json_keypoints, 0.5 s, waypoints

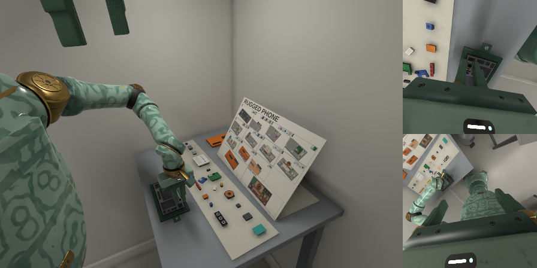R 344 54 598, 0 0 -100, 0 -100 0, 110. L 330 297 48, 0 -1 -100, -86 -51 0, 15. Base. Camera 479 -217 603, -9 86 -50, 100 5 -8
{"right": {"points": [344.4, 54.3, 717.7, 344.0, 119.1, 597.6, 344.2, -10.9, 597.8]}, "left": {"points": [329.9, 297.8, 167.8, 314.6, 288.3, 47.9, 344.6, 305.9, 47.7]}, "base": [0.0, 0.0, 0.000]}

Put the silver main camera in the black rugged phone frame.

{"right": {"points": [344.4, 53.9, 718.5, 344.3, 118.9, 598.4, 344.3, -11.1, 598.5]}, "left": {"points": [328.1, 295.7, 163.8, 314.7, 288.6, 43.9, 340.7, 301.4, 43.7]}, "base": [0.3, 0.1, 0.000]}
